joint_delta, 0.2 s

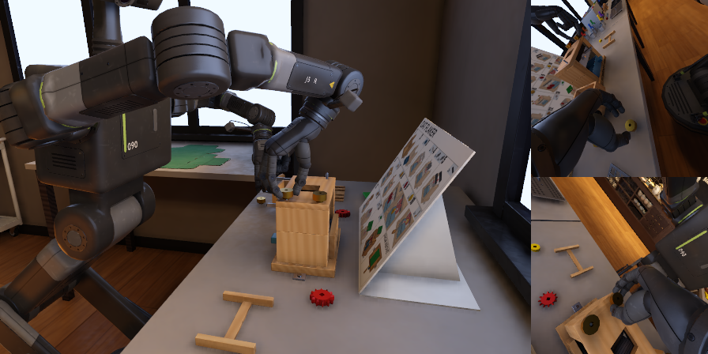R joints 112 9 -108 71 129 -112 -146, 445 -73 167, 0 -1 -100, -90 -44 0, 20, tips 15 29 124, 24 64 126, 7 65 125, -10 40 66, -21 39 59. L joints 97 95 -107 133 103 -49 -42, 292 278 58, 0 0 -100, -34 94 0, 37, tips 15 -21 124, 24 -73 125, 7 -73 125, -10 -40 66, -22 -39 59. Torso joints 227. Base. Camera 574 -701 377, -25 93 -28, 97 25 -2

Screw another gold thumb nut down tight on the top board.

R507560487504606603727483t502516495i499491497m499490497r500500497l500500497 L503503504503502496501499t500500500r500500500l500500500 T498 B500500500
